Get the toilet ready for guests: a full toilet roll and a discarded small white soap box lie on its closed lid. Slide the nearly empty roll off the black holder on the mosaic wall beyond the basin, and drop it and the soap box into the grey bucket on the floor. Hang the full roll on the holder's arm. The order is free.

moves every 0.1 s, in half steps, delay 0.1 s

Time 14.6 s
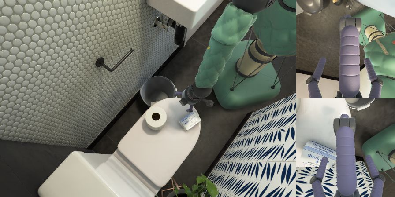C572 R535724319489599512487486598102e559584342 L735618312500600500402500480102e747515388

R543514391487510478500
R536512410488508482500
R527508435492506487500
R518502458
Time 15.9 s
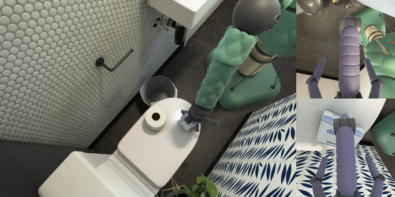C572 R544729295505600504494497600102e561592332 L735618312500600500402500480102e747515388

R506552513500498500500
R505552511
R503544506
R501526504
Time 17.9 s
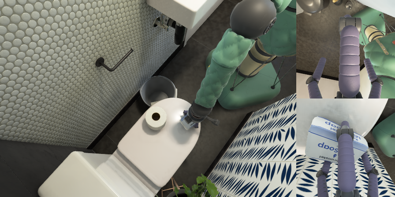C572 R545732297505600503493497600078e561595332 L735618312500600500402500480102e747515388

hold
hold
hold
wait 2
R495494509502500502500
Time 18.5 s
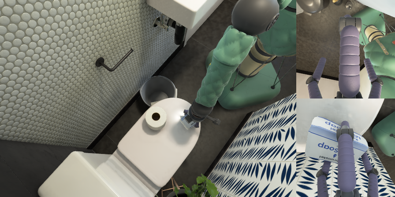C572 R545730297505600504493497600078e561592332 L735618312500600500402500480102e747515388

R487494522501500506500
R472494547504498513500
R459494569506498517500
R445496594509498521500
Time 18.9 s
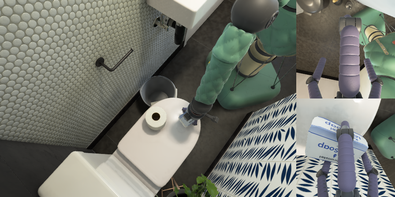C572 R542730301501600505492495600078e560591334 L735618312500600500402500480102e747515388

R433496608509498525500
R428496620510498530500e487494553
R425494621512496532500
R425494621512496532500
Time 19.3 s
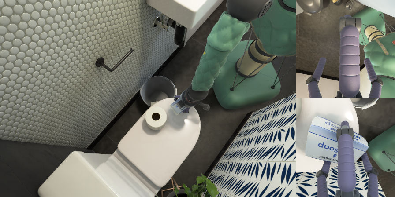C572 R533730316489599510492489599078e558590341 L735618312500600500402500480102e747515388

R425494621512496532500
R425500623512498532500
R425510623512498532500
R430530618512498530500
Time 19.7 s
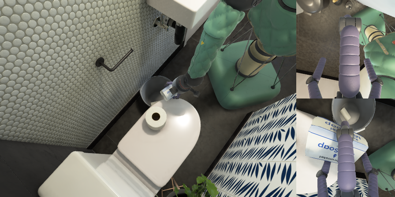C572 R519730339470594517493481598078e558591351 L735618312500600500402500480102e747515388

R435550610510496528500
R445574596511496526500
R455596581509498523500e507620535
R470614563508498519500
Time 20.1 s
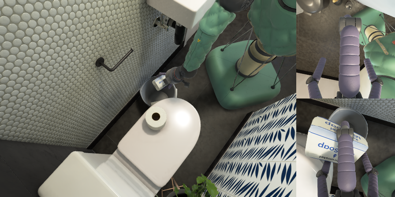C572 R508739356456587521495474596078e559602361 L735618312500600500402500480102e747515388

R480624548504498515500
R490628531504498513500
R495626522
R500620512501500508500
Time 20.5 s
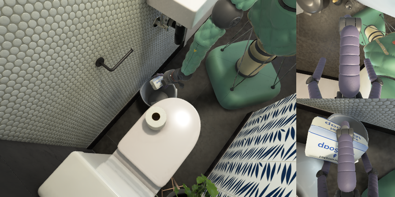C572 R504757363449583524497471595078e561625365 L735618312500600500402500480102e747515388

R501614510501500506500
R503606508
R503598506501498504500
R503590506
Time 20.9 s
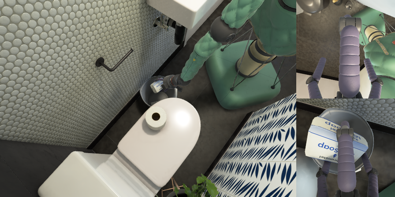C572 R504779366447581525498469595078e566647366 L735618312500600500402500480102e747515388

R503578504499498504500e539598511
R503562504
R504542503500500502524
R502522500500500502500
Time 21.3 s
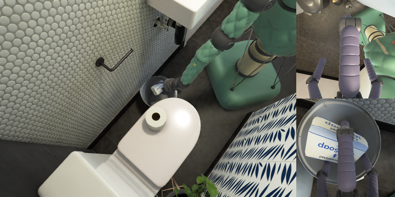C572 R504792366445580525498469595078e572664368 L735618312500600500402500480102e747515388

hold
R502500500
hold
hold
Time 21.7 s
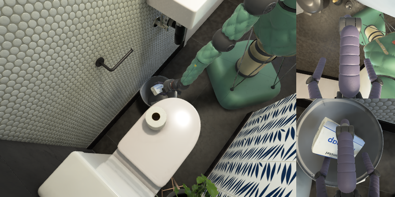C572 R504794366444579525498468595092e574668369 L735618312500600500402500480102e747516388

hold
hold
hold
hold
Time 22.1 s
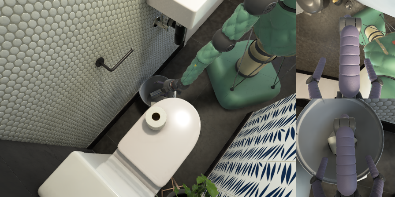C572 R504794366444579525498469595102e574668369 L735618312500600500402500480102e747516388

R500488500502498500500
R500474500504494499500
R500452502510488497500
R500430502514484498500
R499412504519480496500e454400482 Le500498498
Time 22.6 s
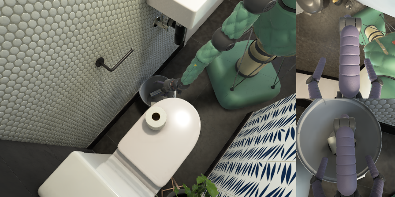C572 R504792366444579525496467594102e572665368 L735618312500600500402500480102e747516388

R499398504523476495500e444386479
R499384504527474495500e443372476
R499372504529470494500e449366477 Le500498498
R499362504531466494500e456362480 Le501500496
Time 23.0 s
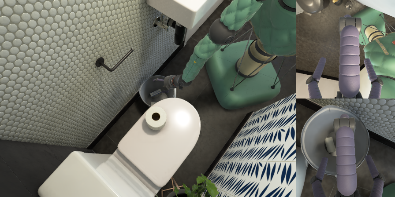C572 R504776367442577527482456588102e564647365 L735618312500600500402500480102e747515388

R499356504533464492500
R499354504535464493500
R499354504535466495500
R498356502535466495500
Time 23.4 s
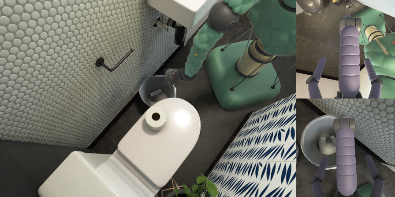C572 R504754367440574529464442573102e558624363 L735618312500600500402500480102e747515388

R496362497535464495500
R496370487535464493460
R495384475535464493460
R495398461535464495460
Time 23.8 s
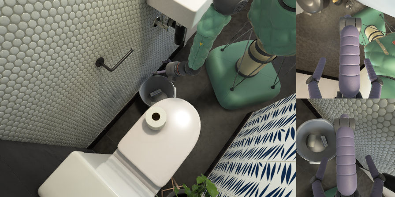C572 R503731366436571530449432552102e556603361 L735618312500600500402500480102e747515388

R495414447535464495500
R493428432535464495500
R492444422535466495461
R491458414533466494500
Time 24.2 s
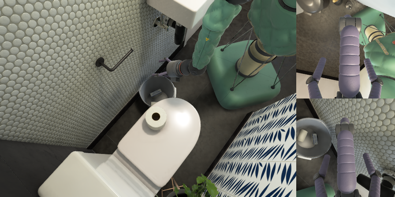C572 R502717358432567530438426525082e557591357 L735618312500600500402500480102e747515388

R492470404533464492500
R491476398533464492500
R492480396533464494500
R492482396533464494500
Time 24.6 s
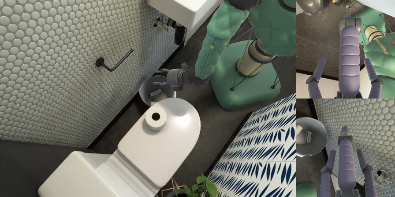C572 R501711343429564529432426498058e559589349 L735618312500600500402500480102e747515388

R492482396533464494500
R492482396533464494500
R494482396533464494500
R492482396533462494500
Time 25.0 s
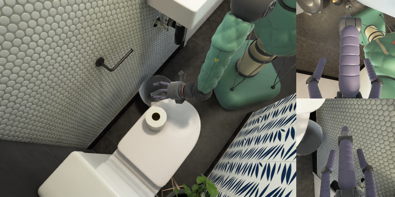C572 R499709325426561526433432470058e561591341 L735618312500600500402500480102e747515388

R492482396533462492500
R492482394533464492500
R492482392533464492500
R494482396531466494500
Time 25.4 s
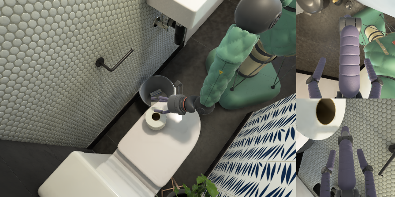C572 R497706308423560522440443444058e564594334 L735618312500600500402500480102e747515388

R494482408527468495500
R496486425523474497500
R495488445517480496500
R499492466
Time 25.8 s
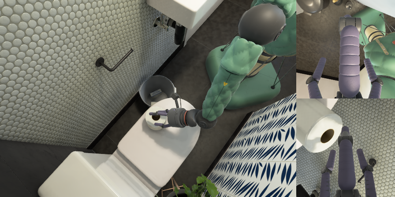C572 R496704292421559518450456426058e567597328 L735618312500600500402500480102e747515388

R500492484504494499500
R501494494
hold
hold
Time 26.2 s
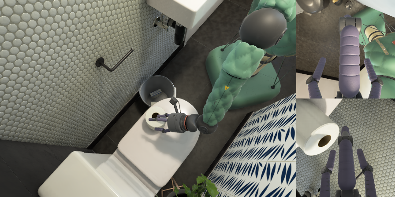C572 R496704287421559517453460421058e567599326 L735618312500600500402500480102e747515388

hold
R497506504
R493518505
R487534508500498502500
R483546508
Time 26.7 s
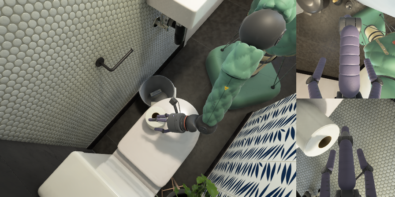C572 R495705287421559517453460421058e567600326 L736618312500600500402500480102e747515388

R485548508
R487542506
R491534505
R493526505
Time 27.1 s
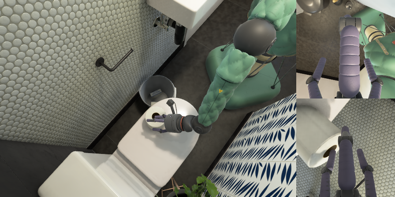C572 R493713288421559516454460421058e567609326 L735618312500600500402500480102e747515388

R496516503
hold
hold
R502500500498500500470
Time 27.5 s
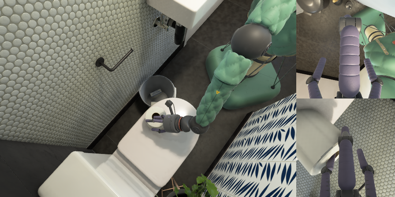C572 R491717289420558516454460421058e567613327 L736618312500600500402500480102e747515388

hold
hold
R502498502
hold
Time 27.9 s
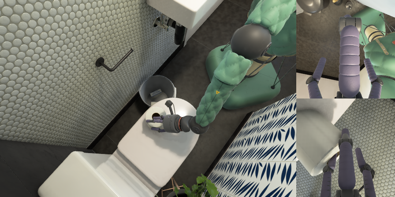C572 R491717289421559516454459421046e567613327 L735618312500600500402500480102e747515388

hold
hold
R502492502
R502484500
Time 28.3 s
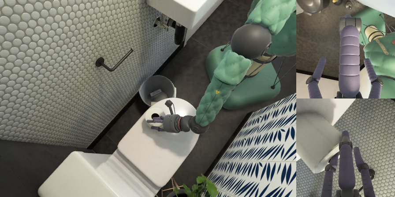C572 R492717289421559516454460421039e567613327 L736618312500600500402500480102e747515388

R500470500
R500456500
R498456500
R500464502
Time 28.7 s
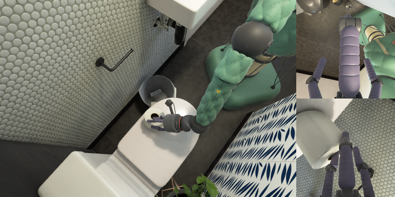C572 R492714289421559516454459421036e566609327 L735618312500600500402500480102e747515388

R502476502
hold
hold
hold
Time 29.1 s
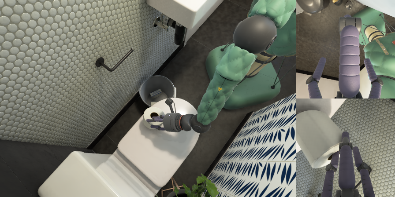C572 R492710289421559516454459421036e566605327 L735618312500600500402500480102e747515388

R503488510498502502500
R505480521496504503500
R511464540489508505500
R517450557485512506500
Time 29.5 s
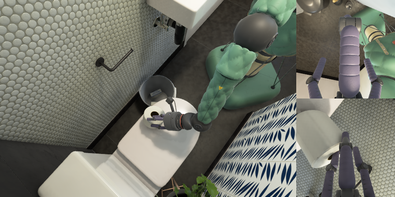C572 R492708290420558516454457422036e566604327 L735618312500600500402500480102e747515388

R524432580479518509500
R528420596474522513500
R532414607470526514500
R531412613468528516500
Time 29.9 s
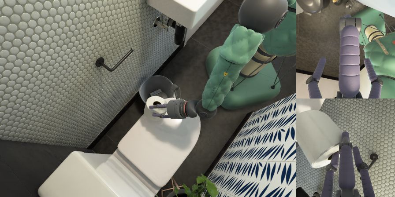C572 R496698303419556516449445433036e565591333 L735618312500600500402500480102e747515388

R531414615465528520500
R529418613465528522500
R528424611466526526500
R524428606466526526500
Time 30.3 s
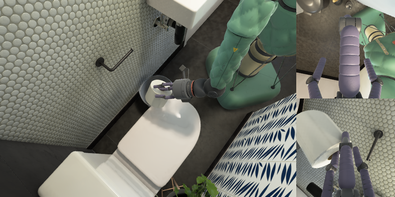C572 R501685321416551518448429454036e566575342 L735618312500600500402500480102e747515388

R521434602466526528500
R517440597468526530500e503468535
R516448595470524532500
R515452589471524535500
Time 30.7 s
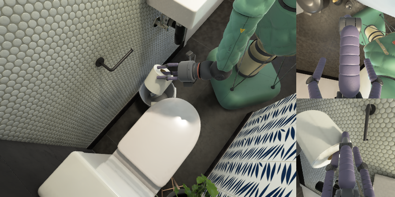C572 R504675338411541521455414476036e568567350 L735618312500600500402500480102e747515388

R511458586471524535500
R509460582471524535500
R506466577473522537500
R502472573475522539500
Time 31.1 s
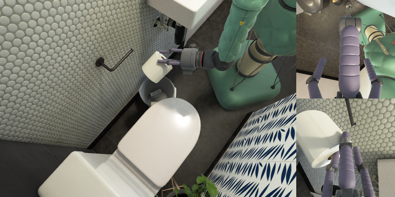C572 R506668352408527528471404496036e568567355 L735618312500600500402500480102e747515388

R499478570479522540500
R495482566479522540500
R494486564481522540500
R490488557480522542500
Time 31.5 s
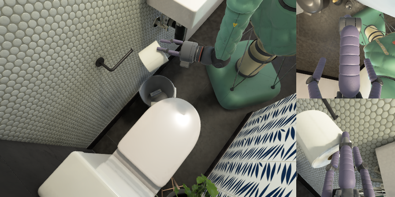C572 R505665363408510537493401511036e566572357 L735618312500600500402500480102e747515388

R491490553483520540500
R492492547485518536500
R493494537488514527500
R496494528491510519500
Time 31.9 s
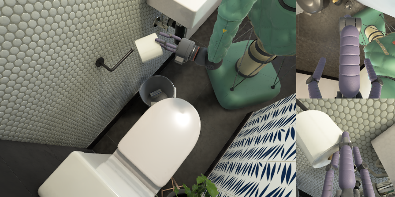C572 R503664370411496546514403520036e564581358 L735618312500600500402500480102e747515388

hold
R501496508497502506500
R501496504
hold
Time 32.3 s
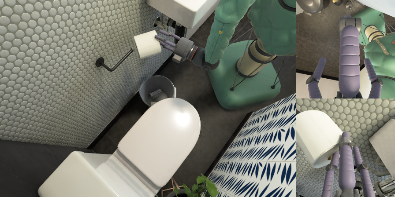C572 R503664374414491550523405522036e563584359 L735618312500600500402500480102e747515388

R500496502500500502500
hold
hold
R492496499
R482496498
